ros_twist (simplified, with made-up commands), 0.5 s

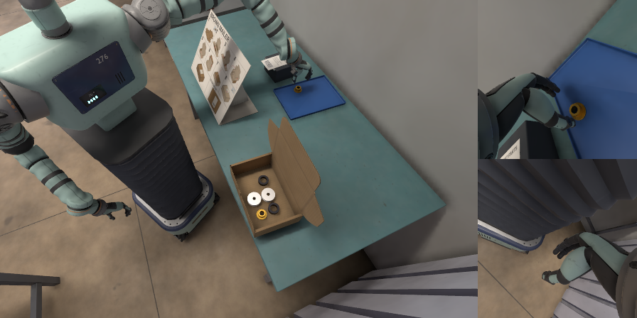R 100 -264 612, 4 -29 -96, 36 90 -26, 39, tips 13 13 105, 18 65 106, 4 65 106. L 385 683 845, 0 0 -100, -48 -87 0, 57, tips 12 -4 105, 18 -74 105, 3 -74 106. Base. Camera 706 -144 1589, -33 37 -87, 78 63 -3

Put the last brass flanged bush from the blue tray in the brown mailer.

right_twist: {linear: {x: 0.000, y: 0.000, z: 0.000}, angular: {x: 0.00, y: 0.00, z: 0.00}}
right_gripper: {position: 0.040}
right_thumb: {thumb_x: 0.000, thumb_y: 0.000, thumb_z: 0.000}
right_index: {index_x: 0.000, index_y: 0.000, index_z: 0.000}
right_middle: {middle_x: 0.000, middle_y: 0.000, middle_z: 0.000}
left_twist: {linear: {x: 0.001, y: 0.000, z: -0.081}, angular: {x: 0.00, y: 0.00, z: 0.00}}
left_gripper: {position: 0.040}
left_thumb: {thumb_x: 0.000, thumb_y: -0.008, thumb_z: 0.000}
left_index: {index_x: 0.000, index_y: 0.011, index_z: 0.000}
left_middle: {middle_x: 0.000, middle_y: 0.012, middle_z: 0.000}
cmd_vel: {linear: {x: 0.000, y: 0.000}, angular: {z: 0.000}}
